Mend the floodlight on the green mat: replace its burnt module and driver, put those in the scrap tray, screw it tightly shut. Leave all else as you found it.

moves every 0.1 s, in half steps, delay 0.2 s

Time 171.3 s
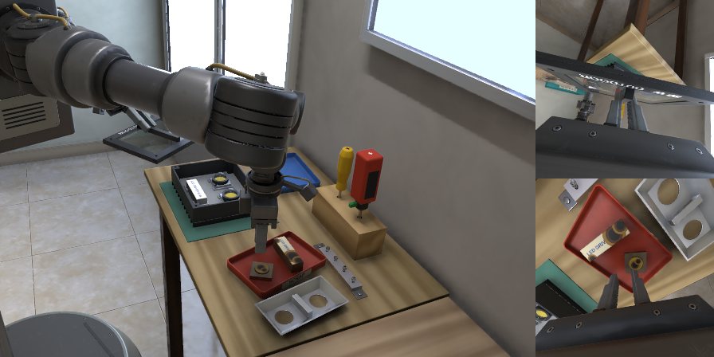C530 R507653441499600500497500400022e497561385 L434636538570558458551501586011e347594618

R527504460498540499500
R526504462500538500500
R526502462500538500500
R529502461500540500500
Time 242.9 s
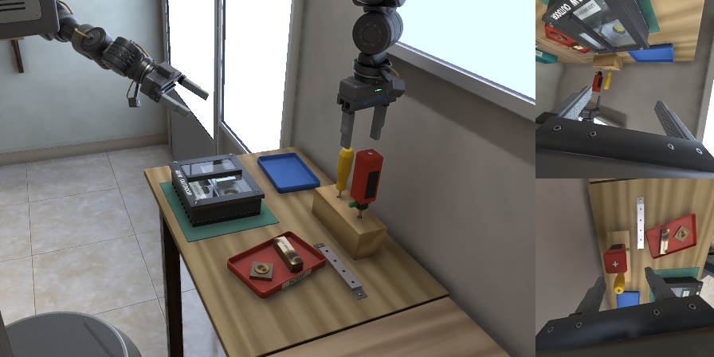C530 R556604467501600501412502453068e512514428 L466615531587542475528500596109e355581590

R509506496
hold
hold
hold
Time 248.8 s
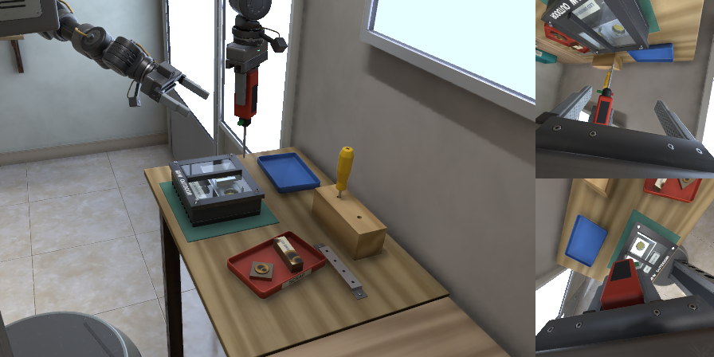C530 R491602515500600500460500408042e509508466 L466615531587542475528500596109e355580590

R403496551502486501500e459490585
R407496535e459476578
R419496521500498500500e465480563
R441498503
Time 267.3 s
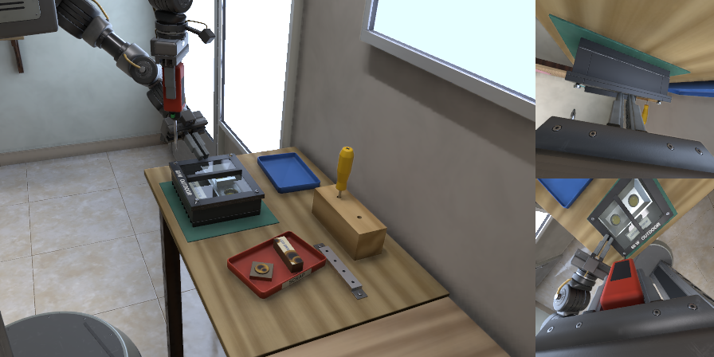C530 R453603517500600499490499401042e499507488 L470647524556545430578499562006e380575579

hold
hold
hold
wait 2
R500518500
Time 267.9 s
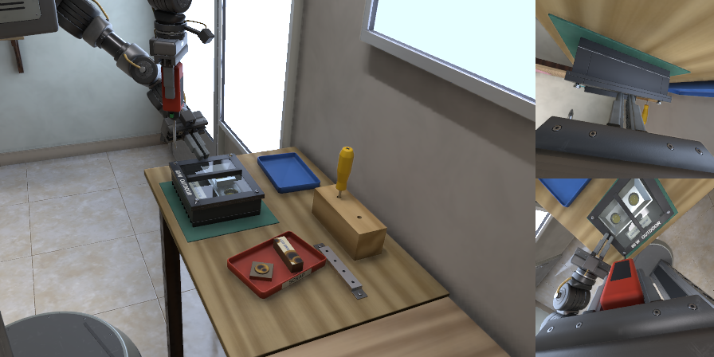C530 R453603517500600500490500401042e499507488 L470647524556545430578499562006e380575579

R500534500
R500538500
R499530502
R500524500
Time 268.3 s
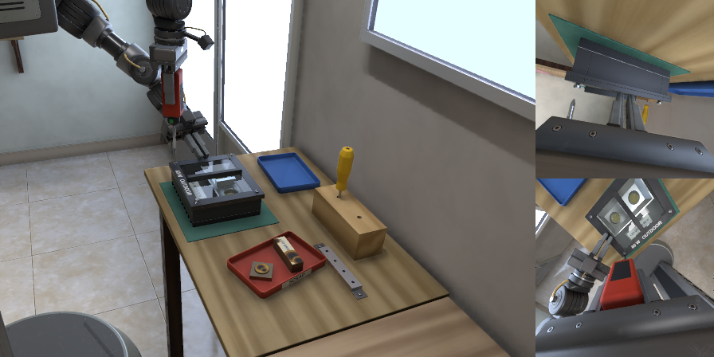C530 R452609517500600500490500401042e498512489 L470647524556545430578499562006e380575579

R500520500
R500512500
hold
hold
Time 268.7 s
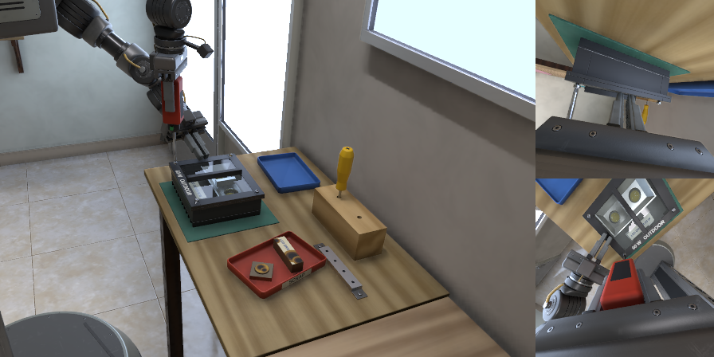C530 R452611517501600499490500401042e498514490 L469647524556546430578499562006e380575579

hold
hold
R503514499
R502516501
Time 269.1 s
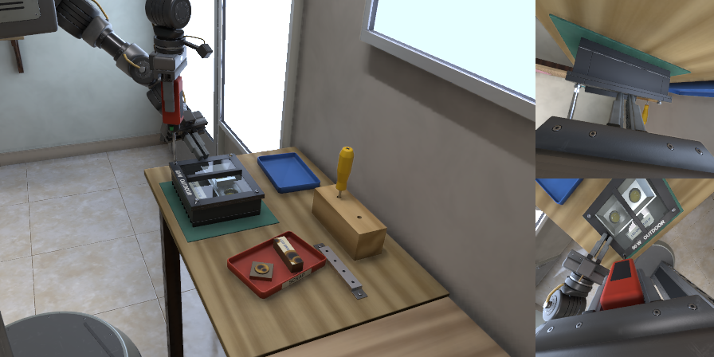C530 R452611517500600500490500401042e498514490 L470647524556545430578499562006e380575579

hold
hold
R503516499
hold
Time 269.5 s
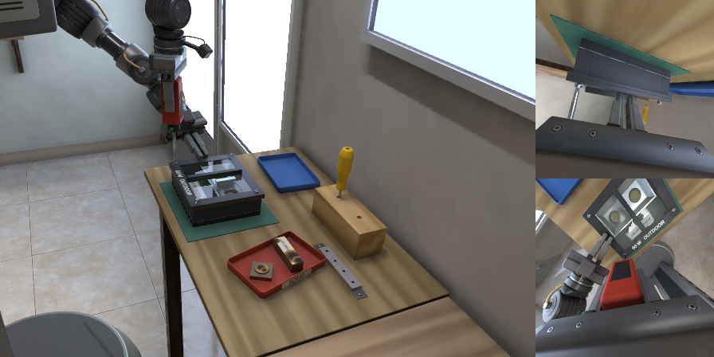C530 R452611517501600499490499401042e498514490 L469647524556545430578499562006e380575579

hold
R503516499
hold
hold
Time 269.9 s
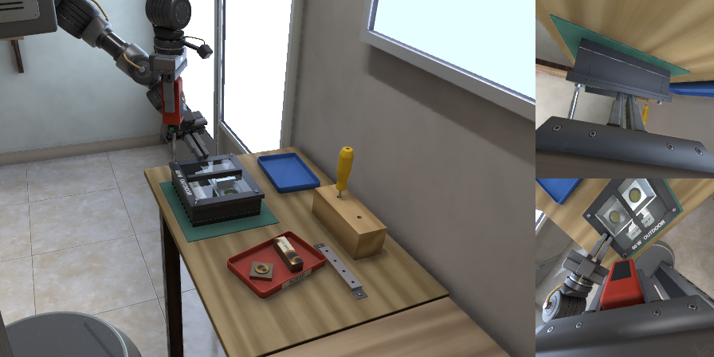C530 R452612517500600499490500401042e498514490 L469647524556545430578499562006e380575579

R502516501
hold
hold
R503516499
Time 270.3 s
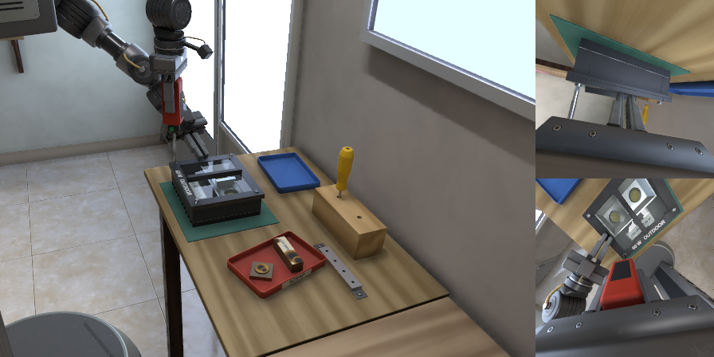C530 R452612517500600499490499401042e498515490 L469647524556545430578499562006e380575579

hold
hold
hold
R501516498500504500500
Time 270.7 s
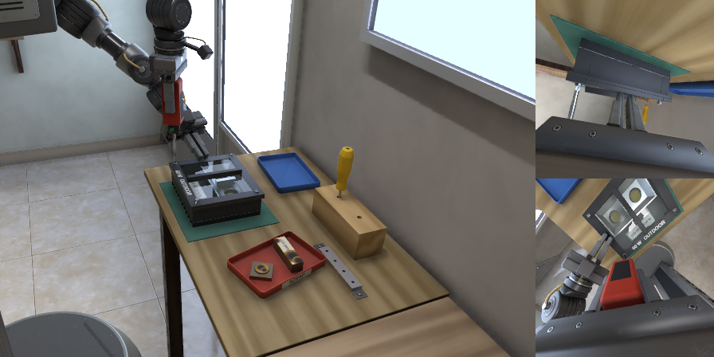C530 R452612517500600499492499400042e498515489 L469647524556546430578499562006e380575579

hold
hold
R503516499
hold
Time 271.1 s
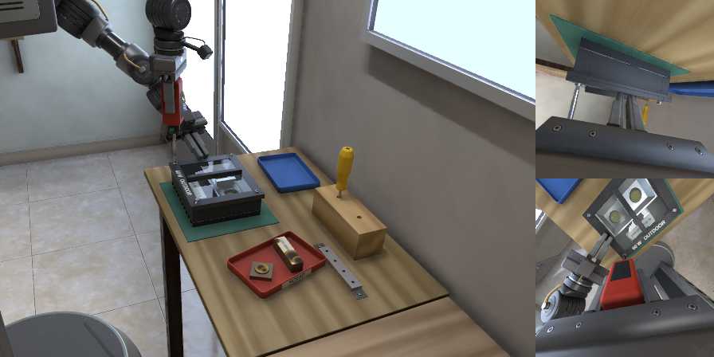C530 R452612517501600499490499400042e498515490 L469647524556546431578499562006e380575579

hold
R503498499499490502500
R503482499499480502500
R503464499499482502500
R503456495
R512468470500500500500e514468476
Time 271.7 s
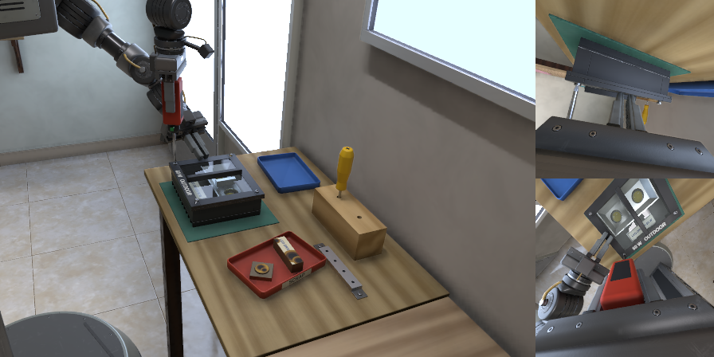C530 R452610517500600499499499400042e498512489 L470647524556545430578499562006e380575579

R526484441500504500500e529484448
R539496414500508500500e541492422
R545498399500508500500e543496407
R547496393500508500500e541498395
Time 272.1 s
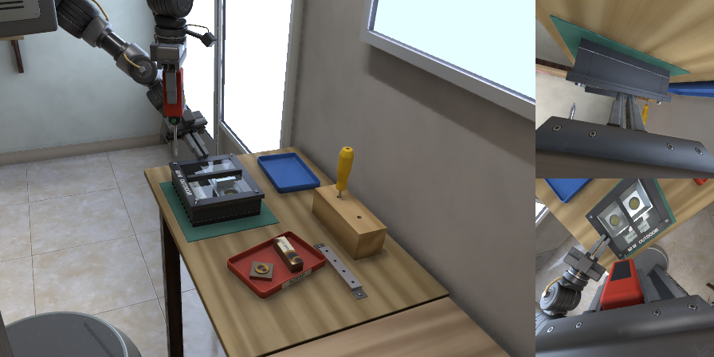C530 R455604509500600499499499400042e503508480 L469647524556545430578499562006e380575579

R545494397500508500500e538496384
R541494404500508500500 L496512503
R536496415498506499500
R530498434497504501500
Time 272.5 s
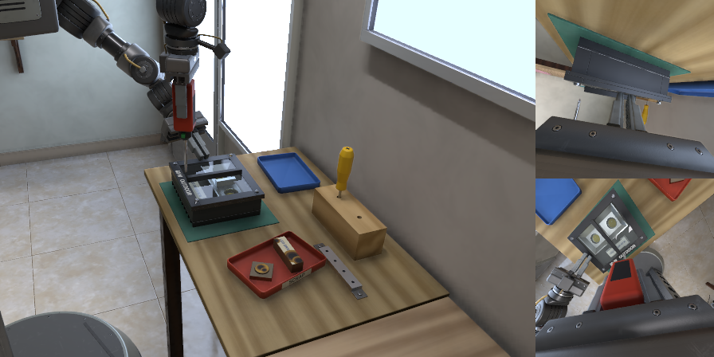C530 R465603488500600500493500400042e511507456 L470647524556546430578499562006e380575579

R521498454499504502500
R511498476500502500500
hold
hold
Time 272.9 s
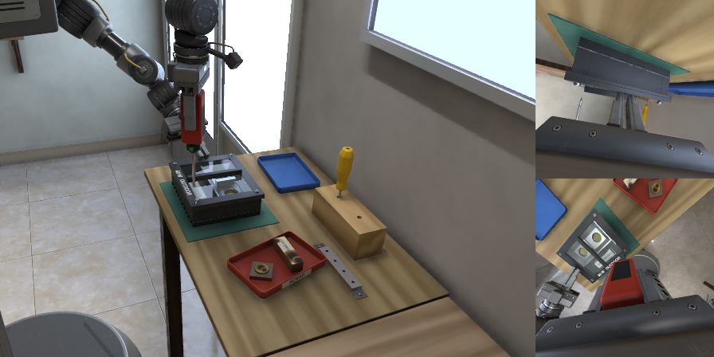C530 R470603475499600500489500401042e513508441 L470647524556546430578499562006e380575579

hold
hold
hold
hold
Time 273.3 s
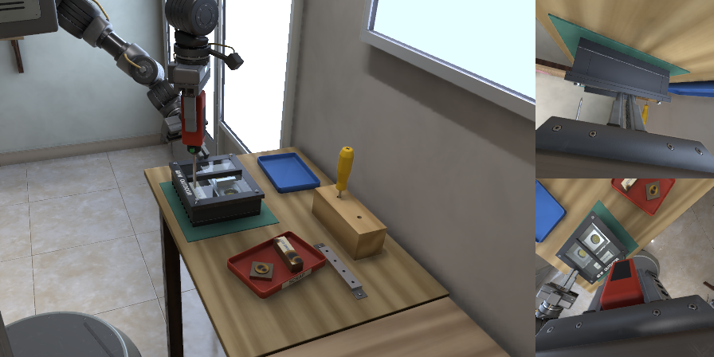C530 R470603475500600499490499401042e513508442 L470647524556545430578499562006e380575579

R502500501
hold
hold
hold
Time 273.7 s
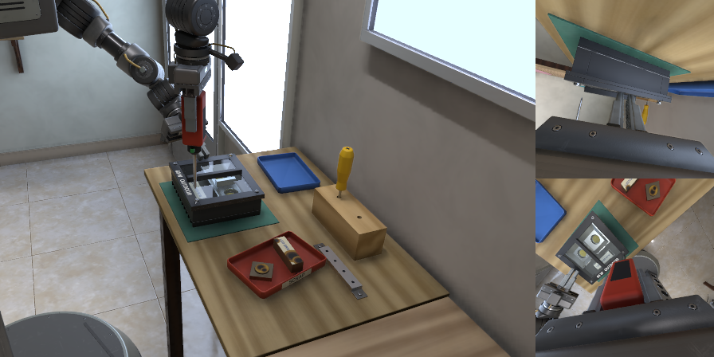C530 R470603475500600500490500401042e513508442 L470647524556545430578499562006e380575579

hold
L496516503
L496520503
hold
hold
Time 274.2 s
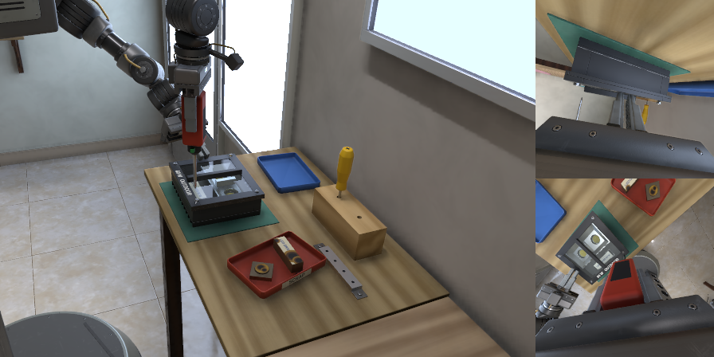C530 R470603475500600500490500401042e513508442 L470647524556545430578499562006e380575578

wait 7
R503500502
hold
R503500502
hold
hold
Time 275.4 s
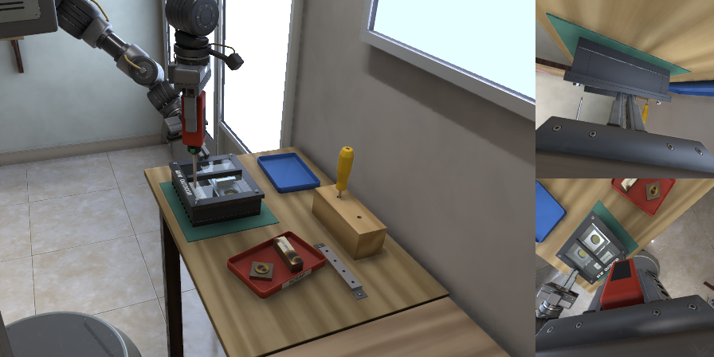C530 R470603475500600500490500401042e513508442 L470647524556544430578499562006e380576578

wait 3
R504516505
R508530507
R508534507
R504528505
R502522501
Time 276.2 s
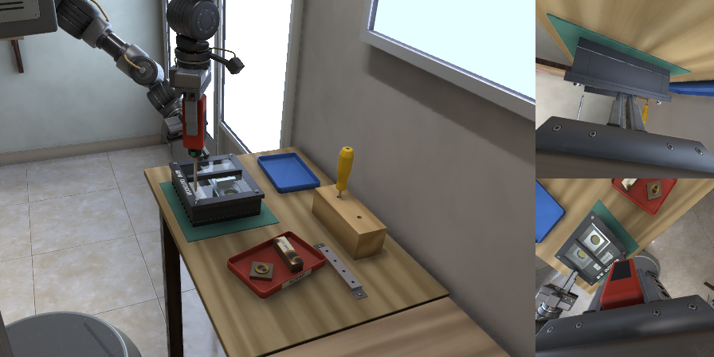C530 R471607476500600499490499401042e513512442 L470647524556544430578499562006e380576578

R502516501
hold
hold
R502502501 L496520503
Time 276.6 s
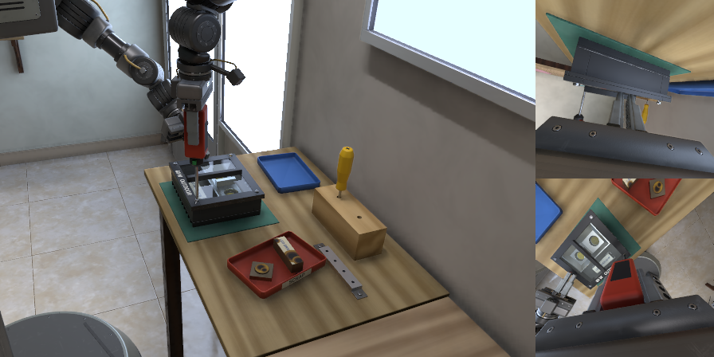C530 R471611476500600500490500401042e513515442 L470647524556545430578499562006e380576578

R501502498
hold
R501502498
R499502497
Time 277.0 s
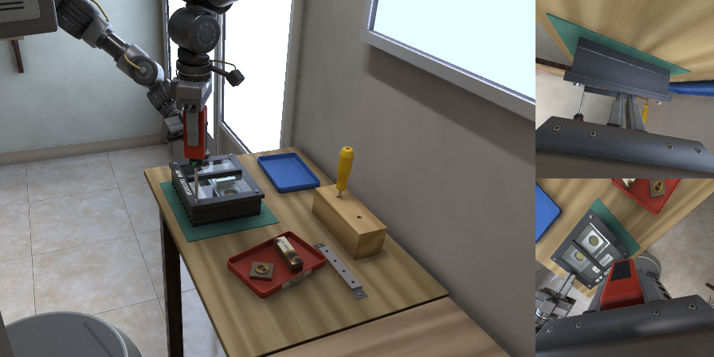C530 R470611476500600500490500401042e513515442 L470647524556544430578499562006e380576578

hold
hold
hold
hold
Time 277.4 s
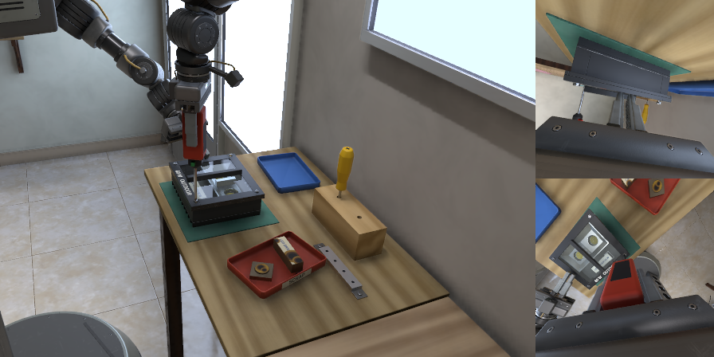C530 R470611475500600500490500401042e513515442 L470647524556544430578499562006e380576578

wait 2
R502506501
R502510501
hold
R504512500
hold
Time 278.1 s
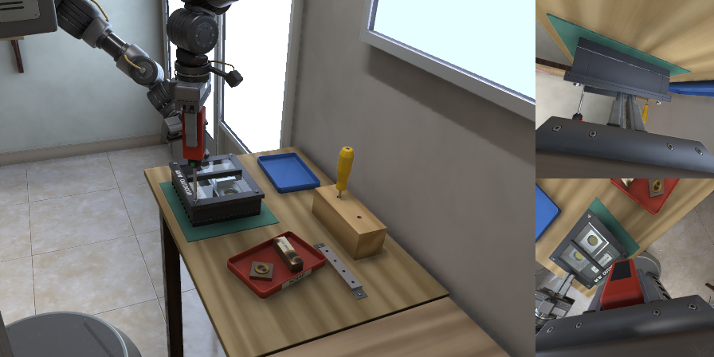C530 R470611475501600499490500401042e513515442 L470647524556545430578499562006e380576578

hold
hold
hold
R504514500
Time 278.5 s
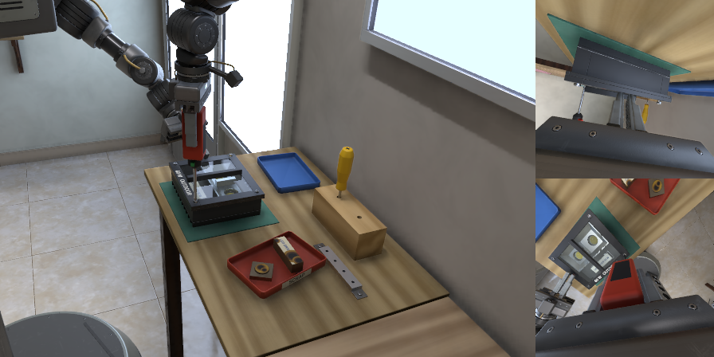C530 R470611475500600500490500401042e513515442 L470647524556545430578499562006e380576578

R503516502
hold
R504516500
hold
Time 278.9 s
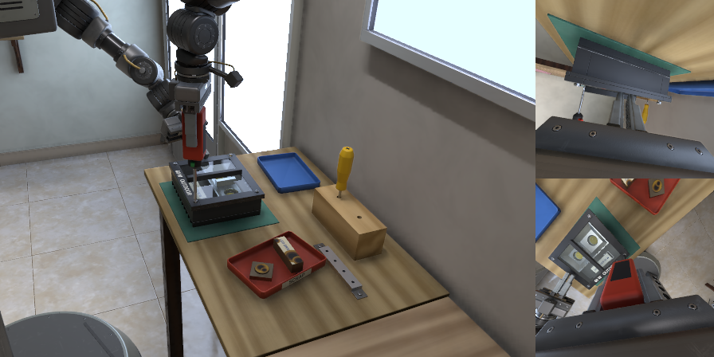C530 R470611475500600499490499401042e513515442 L470647524556545430578499562006e380576578

hold
R504516500
hold
hold
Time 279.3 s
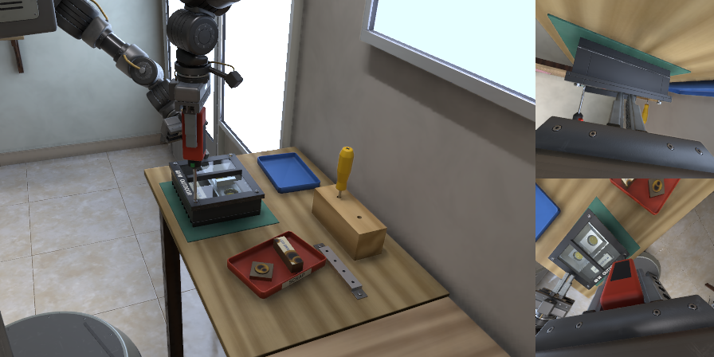C530 R470612475500600499490500401042e513515442 L470647524556545430578499562006e380576578

R504516500
hold
hold
R504516500
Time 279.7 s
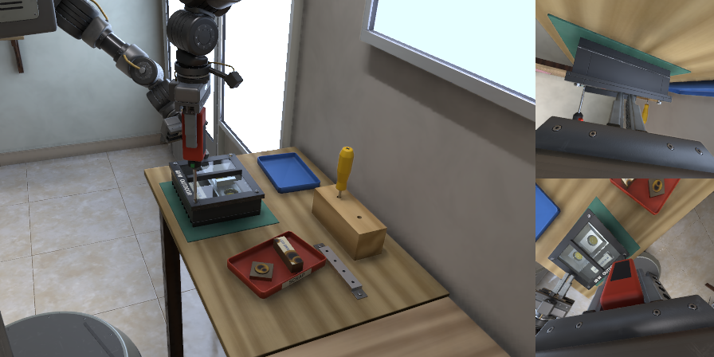C530 R470612475500600499490499401042e513516442 L470647524556545430578499562006e380576578

hold
hold
hold
hold
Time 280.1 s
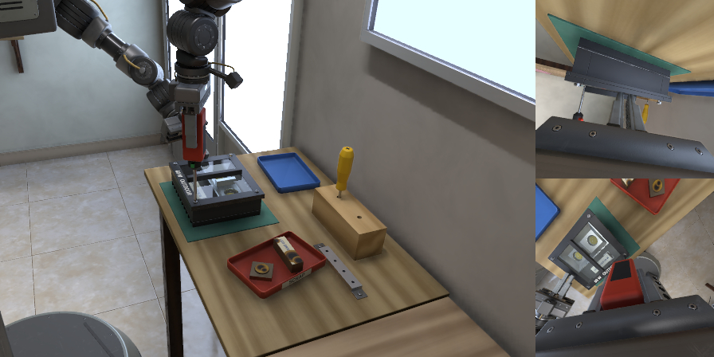C530 R470612475500600499491499400042e513516442 L470647524556545430578499562006e380576578

R503516499
hold
hold
hold
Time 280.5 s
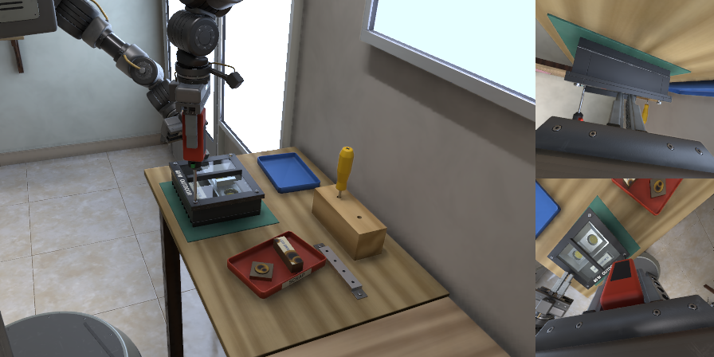C530 R470612475500600500491500400042e513516442 L470647524556545430578499562006e380576578

R504500500500490500500
R504482500500480500500e501480503
R504464500500484500500e503464502
R503456506e501460507
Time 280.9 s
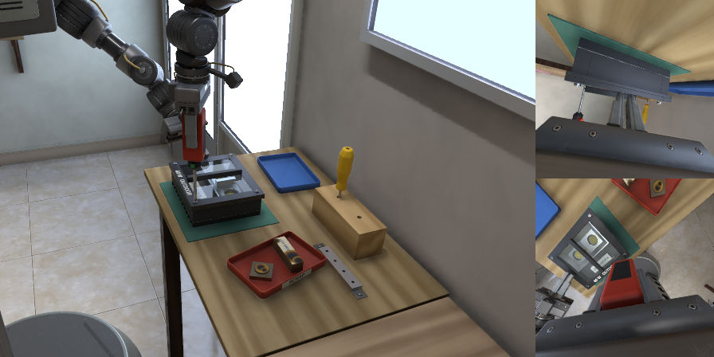C530 R470611475500600500497500400042e513515442 L470647524556544430578499562006e380576578

R508470534e498468524
R519486568499502502500
R530496597499506502500
R535498609500508500500
